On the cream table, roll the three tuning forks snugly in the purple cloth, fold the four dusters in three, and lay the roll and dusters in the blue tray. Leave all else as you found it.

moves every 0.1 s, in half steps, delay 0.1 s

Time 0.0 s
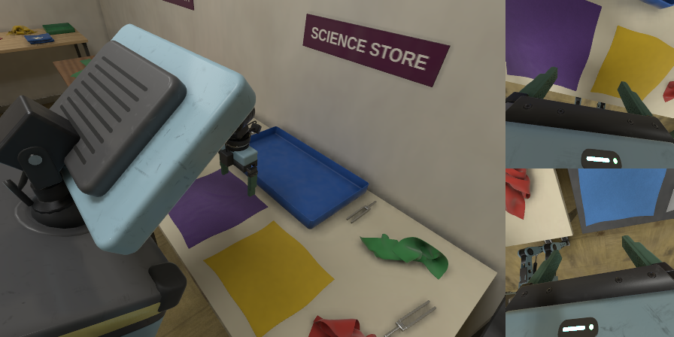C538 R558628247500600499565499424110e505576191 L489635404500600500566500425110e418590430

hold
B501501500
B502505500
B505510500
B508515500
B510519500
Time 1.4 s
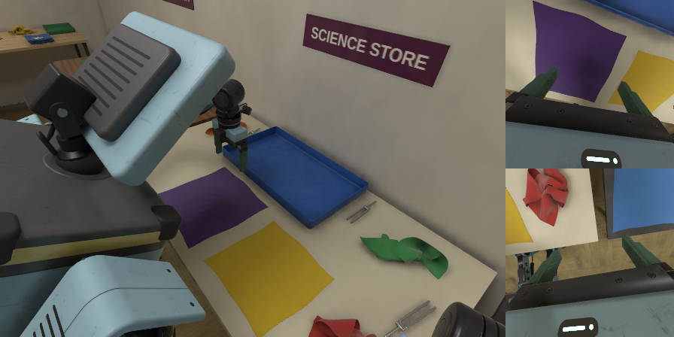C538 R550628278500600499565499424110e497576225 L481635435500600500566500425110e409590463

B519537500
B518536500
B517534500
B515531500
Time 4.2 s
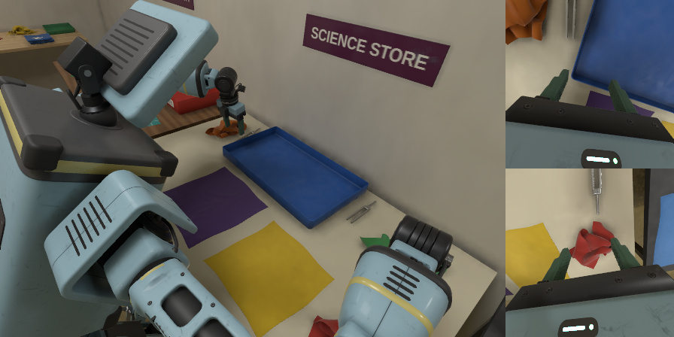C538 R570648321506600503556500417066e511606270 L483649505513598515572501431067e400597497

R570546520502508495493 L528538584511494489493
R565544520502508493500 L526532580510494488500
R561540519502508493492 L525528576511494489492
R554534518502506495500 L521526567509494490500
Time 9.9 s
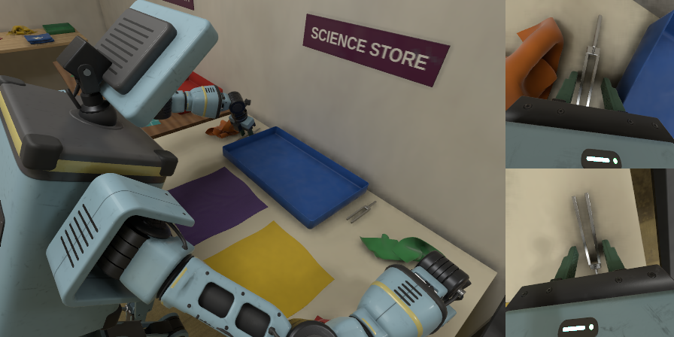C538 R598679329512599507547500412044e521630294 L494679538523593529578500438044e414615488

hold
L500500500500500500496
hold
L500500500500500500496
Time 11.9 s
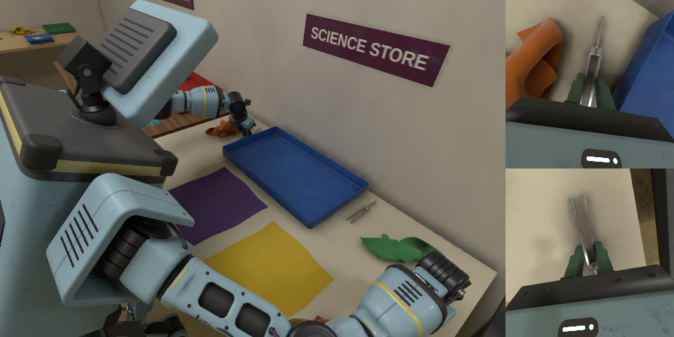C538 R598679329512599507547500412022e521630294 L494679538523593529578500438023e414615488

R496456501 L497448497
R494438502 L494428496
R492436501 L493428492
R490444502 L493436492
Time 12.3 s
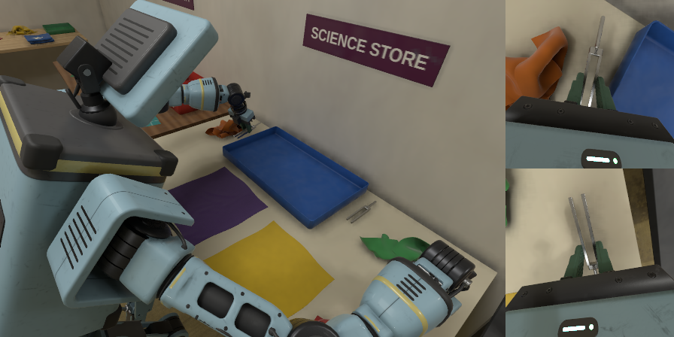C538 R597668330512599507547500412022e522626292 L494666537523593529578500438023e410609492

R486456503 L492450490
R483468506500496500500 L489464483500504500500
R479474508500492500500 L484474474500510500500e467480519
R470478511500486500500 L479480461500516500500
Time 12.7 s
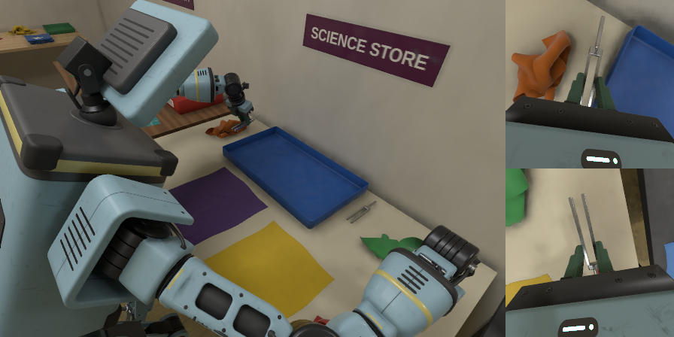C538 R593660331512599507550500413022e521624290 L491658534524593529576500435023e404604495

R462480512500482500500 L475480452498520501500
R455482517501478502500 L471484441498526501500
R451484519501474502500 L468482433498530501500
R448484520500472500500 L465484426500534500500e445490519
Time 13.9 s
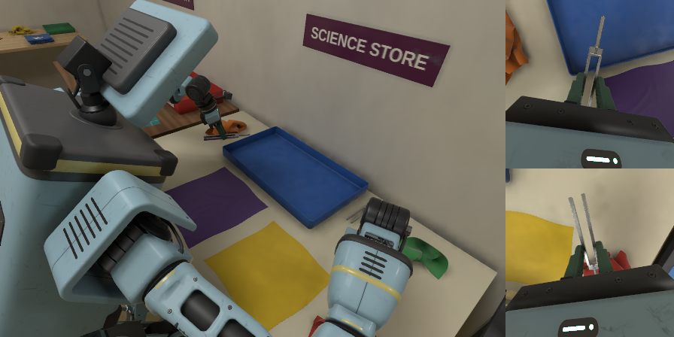C538 R560653344506599512590499457022e515616276 L471650488537593505513500401023e376600504

R455498522501476502500 L475500428500532500500
R455498522500476500500 L474504426500532500500
R453500522500478500500 L473504425498534501500
R453500522500478500500 L472506423498534501500
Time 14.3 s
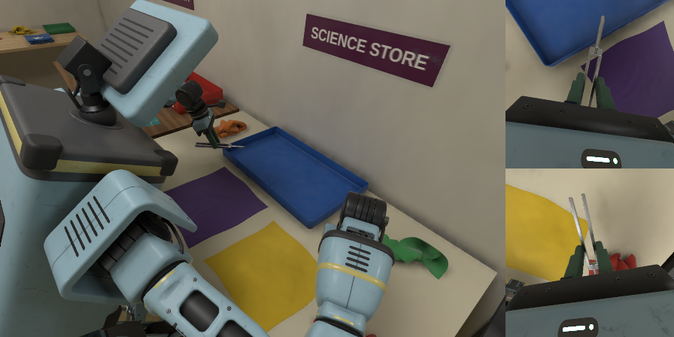C538 R550653349504599513596500473022e514616275 L465651472537593496488500401023e374601504

R453498522501478502500 L474508420500534500500
R453498522501478502500 L473510418500536500500e512500498
R453498522502478499500 L475510419500536500500e516500498
R453500522500478500500 L476512421498534501500e519504499
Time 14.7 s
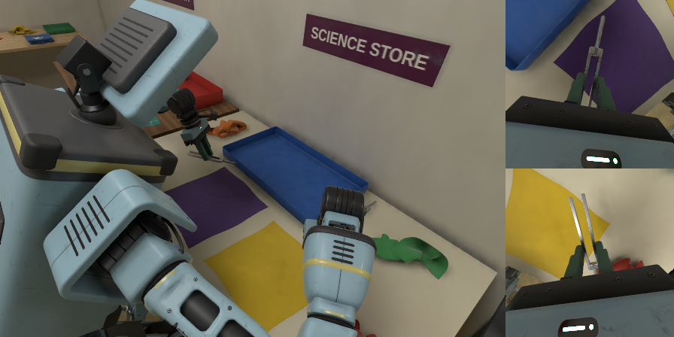C538 R539653355501599514600500492022e515617276 L459653452534593486460501408023e376602504

R455500522500478500500 L475514424498534501500e523508498
R457498523500478500500 L476514428500532500500e526508496
R457498521500480500500 L478516431500530500500e528508496
R458500520501482502500 L479518435500528500500
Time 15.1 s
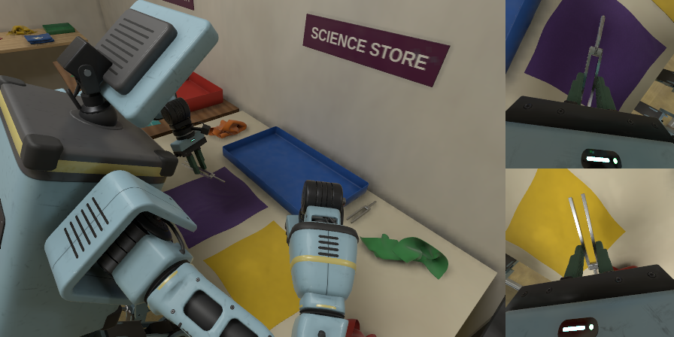C538 R531653359500599514600500506022e516621279 L455656439530593479442500419023e382604503

R460500520501482502500 L482518441500526500500
R464500518500482500500 L483520449498524501500
R465498515500484500500 L486520458498522501500
R469498514500488500500 L489522466500518500500
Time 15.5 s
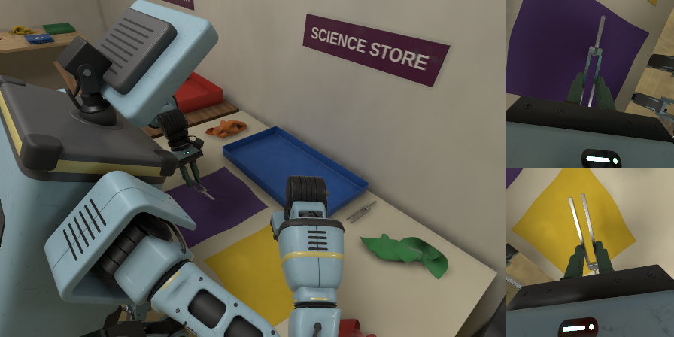C538 R523653363497599514598500518022e517624283 L452661428526593473428500431023e388607501

R471500513500488500500 L491526471499514498500
R472500511500490500500 L492536479499512498500
R474498510500490500500e505498509 L492548484500510500500
R480498510500492500500e507492506 L496548489500508500500
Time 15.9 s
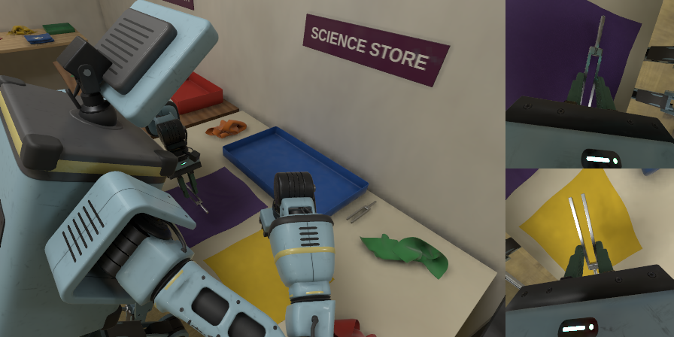C538 R516652365496599513596500527022e519626286 L450670422523593471421500438023e391612500

R486500508501494502500e505490502 L496542491500506500500
R491500504 L496524495
hold
L500500500
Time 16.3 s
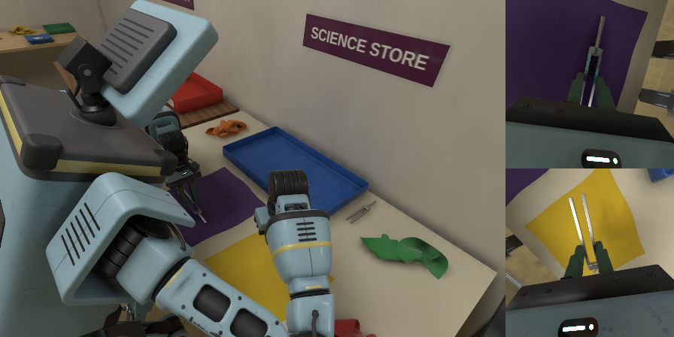C538 R515653366495599513596501529022e519624286 L449674421523593470420500440023e391616499

hold
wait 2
L500504500
L500510500
L500512500
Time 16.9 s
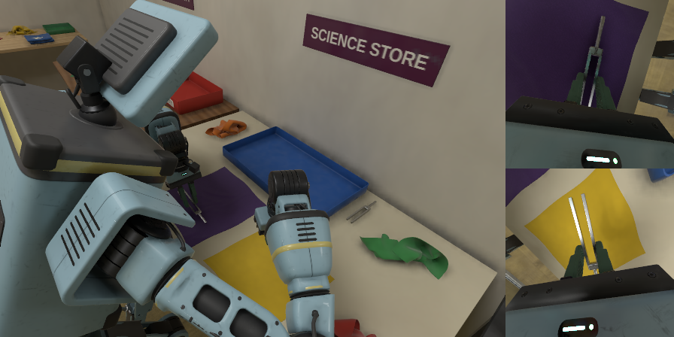C538 R515653366495599513596501529022e519624286 L450676421522593470420500440023e391617499

L501510502
L500506500
L500502500
hold
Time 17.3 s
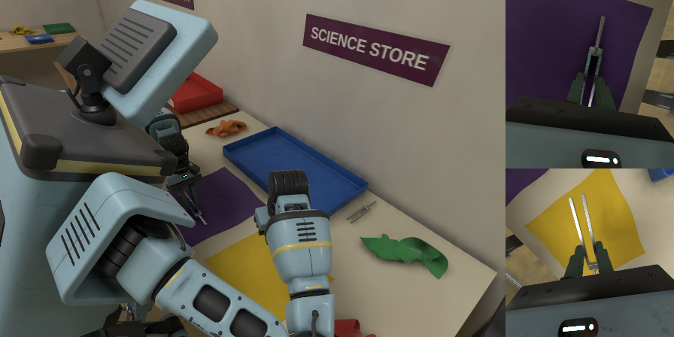C538 R515653366495599513596501529022e519624286 L450677421523593470420500440023e391618499

hold
L500500500
L500504500
L500506500
L500504500
L500504500
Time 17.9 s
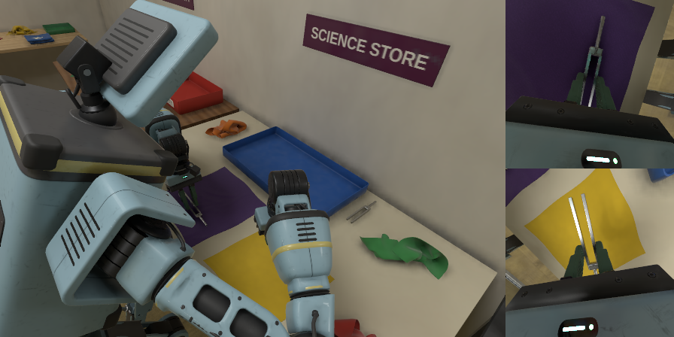C538 R515653366495599513596501529022e519624286 L450678421523593470420500440023e391618499

L500506500
L500506500
L500504500
L500500500
hold
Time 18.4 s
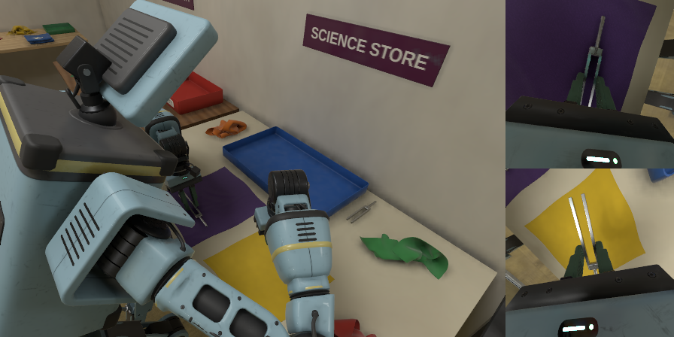C538 R515653366495599513596501529022e519624286 L450679421523593470420500440023e391619499

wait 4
L500500500500500500513
hold
hold
hold
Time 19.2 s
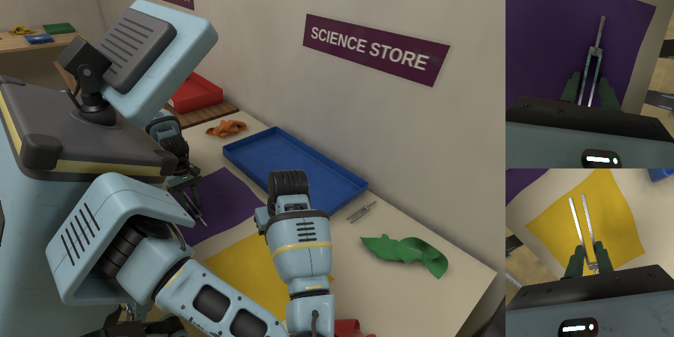C538 R515653366495599513596501529022e519624286 L450679421523593470420500440036e391619499

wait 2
L496474501
L495450504
L493438509
L489440515
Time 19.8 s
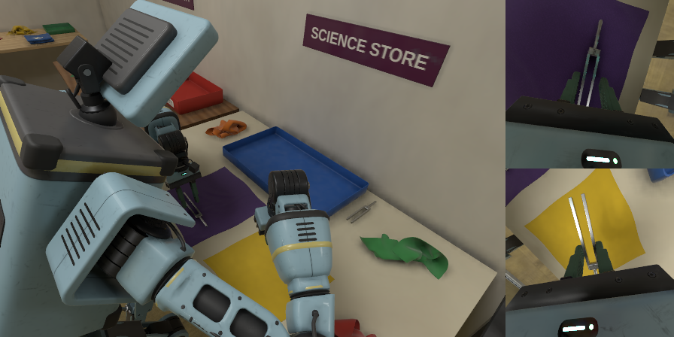C538 R515653366495599513596501529022e519624286 L449670422523593470420500440036e390614500

L484450521
L479462529501498502500
L472470545501496504500
L465472559503494503500e428470513
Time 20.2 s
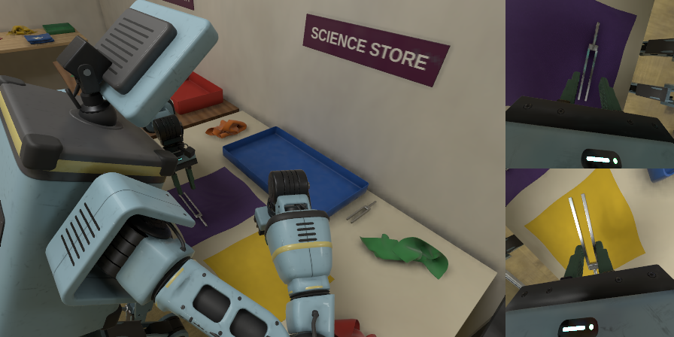C538 R515653366495599513596501529022e519624286 L445662428522593471421500439036e381608503

L456474570503492503500e411470508
L453476578504492505500
L452480581507492506500
L452482583507490506500
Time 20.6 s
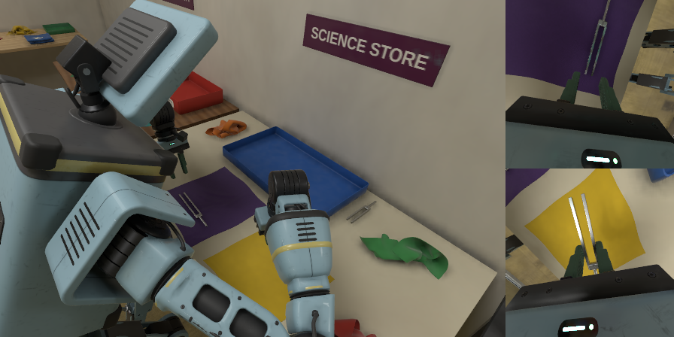C538 R515653366495599513596501529022e519624286 L434656445521595476425500434036e361603504

L454484580506490504500
L456488575506492504500
L464492563504494505500
L472494549503494503500
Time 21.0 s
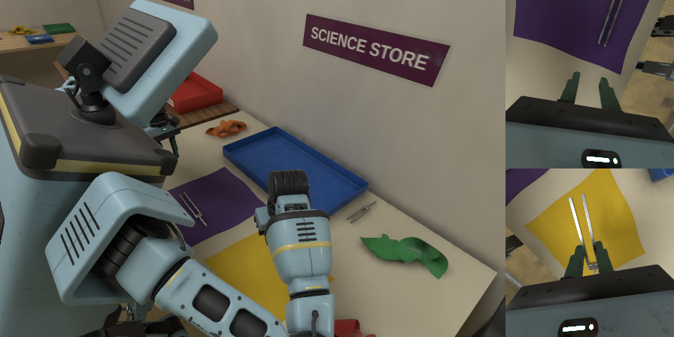C538 R515653366495599513596501529022e519624286 L425653460519596480429500430036e343602501

L484498530
hold
L500500500501500502500
hold
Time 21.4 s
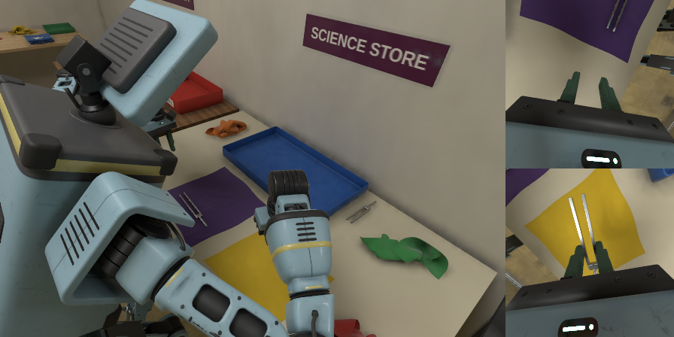C538 R515653366495599513596501529022e519624286 L422653465519596481430500429036e339602500

hold
R479500517500494500500
R457500534500490500500e519512544
R443500546500488500500e526512561
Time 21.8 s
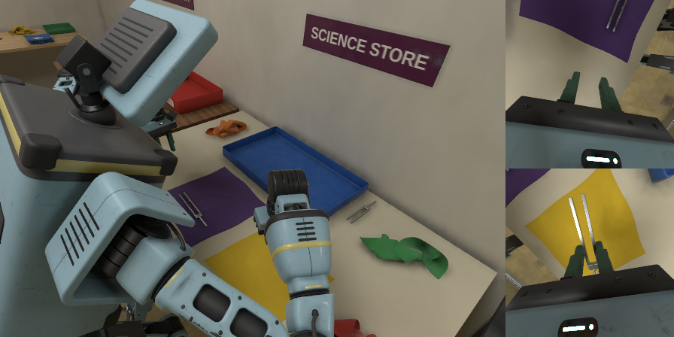C538 R512653368495599513595501531022e521626291 L423652464518597482430500429036e340602500

R437502552500486500500e527506571
R430504557500484500500e528500579
R426504558500484500500e526494589
R423504562500484500500e523496598
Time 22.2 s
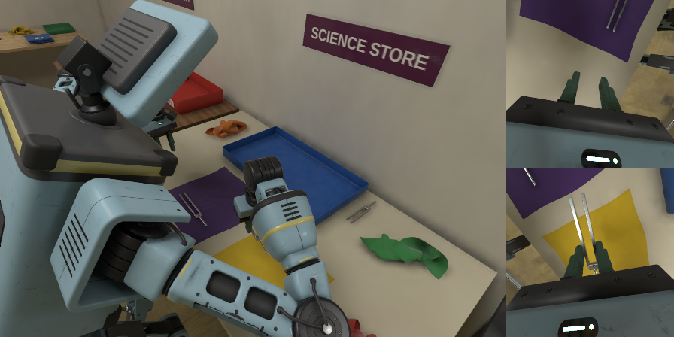C538 R496654381494599512591500542022e527626308 L423652465518597482430500429036e340602500

R423506562502484499500e516492603
R423508562502484499500e509494606
R425508561501486502500e500486607
R429508560501488502500e494490601
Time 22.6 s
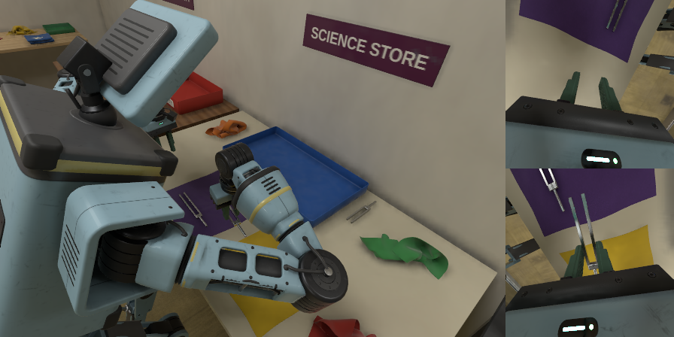C538 R479656395493599512585500552022e529625331 L423652465518597482430500429036e340602500

R432510558500490500500
R435514555500492500500
R441518553500494500500
R442526550
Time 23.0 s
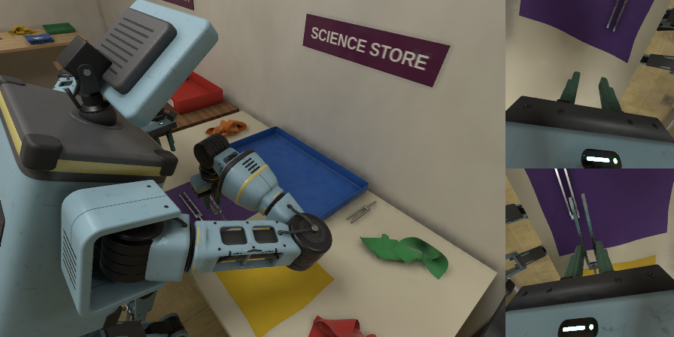C538 R466659407492599511582500558022e524626352 L423653465518597482430500429036e340602500

R442536550503496501500
R444542549
R449544545500498500500
R459538537500498500500
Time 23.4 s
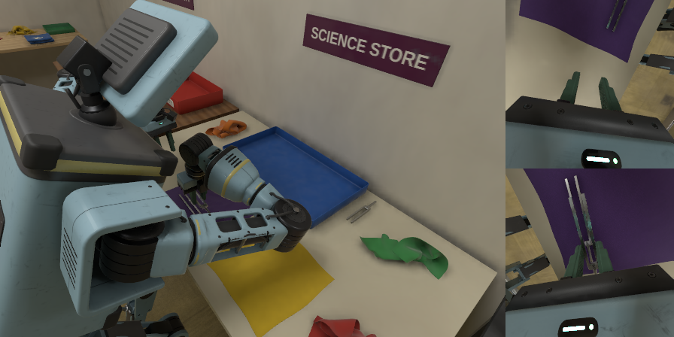C538 R455666416492599511581500559022e516632365 L423653465518597482430500429036e340602500

R470530527
R484518515
hold
hold
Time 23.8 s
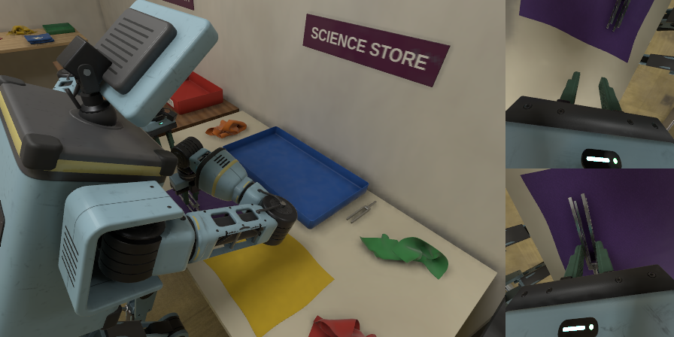C538 R450672421492599511580500560022e513635369 L423652465518597482430500429036e340602500

hold
R499506498
R499514498
R499516498
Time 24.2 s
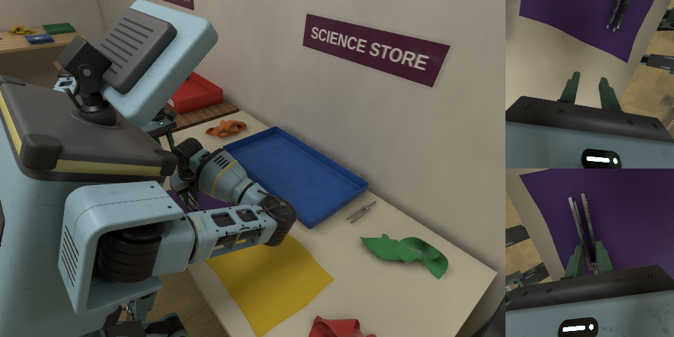C538 R449673421492599511580500560022e512635368 L423653465518597482430500429036e340602500

R500514500
R500508500
hold
hold
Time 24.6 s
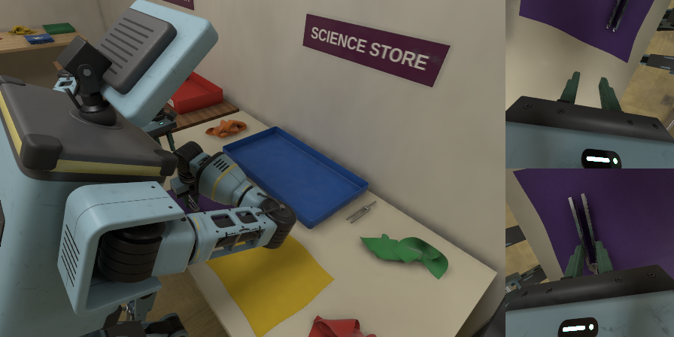C538 R450675421492599511580500560022e512636367 L423653465518597482430500429036e340602500

R500500500
R500502500
R500504500
R500506500
R500506500
R500506500
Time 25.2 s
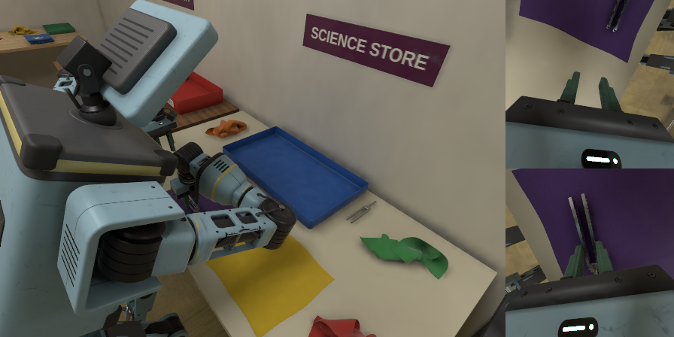C538 R450676421492599511580500560022e512637367 L423653465518597482430500429036e340602500

R500504500
R500504500
R500504500
R500506500
